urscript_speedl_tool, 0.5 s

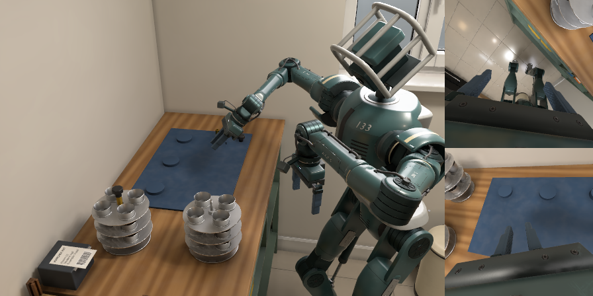R -60 863 1485, -68 73 -8, -12 -1 99, 27. L 207 786 1037, 0 100 0, -30 0 95, 110. Base. Camera 1021, -2 51 86, 100 4 0

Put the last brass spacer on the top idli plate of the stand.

speedl(in_tool([-0.050, 0.238, 0.023, -0.21, 0.01, 0.22]), a=5) # right
rq_move(193) # right
speedl(in_tool([0.000, 0.000, 0.000, 0.00, 0.00, 0.00]), a=5) # left
rq_move(0) # left
set_base([0.000, 0.000, 0.000])
